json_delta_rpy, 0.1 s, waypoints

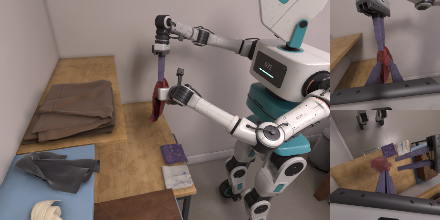R 583 -178 1127, 7 24 -97, 42 88 25, 2. L 574 -104 1100, 5 -91 -41, -100 -4 -3, 31. Base. Camera 764 756 1575, -18 -81 -55, -98 20 3

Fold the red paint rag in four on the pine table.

{"right": {"position": {"x": -0.8, "y": -0.8, "z": -0.7}, "rotation": {"roll": -0.3, "pitch": 0.1, "yaw": -0.5}, "grip": 0.00}, "left": {"position": {"x": 3.0, "y": -28.1, "z": -10.3}, "rotation": {"roll": -1.2, "pitch": -2.1, "yaw": 0.1}}, "base": {"forward": -0.1, "left": 0.0, "turn_left": 0.0}}
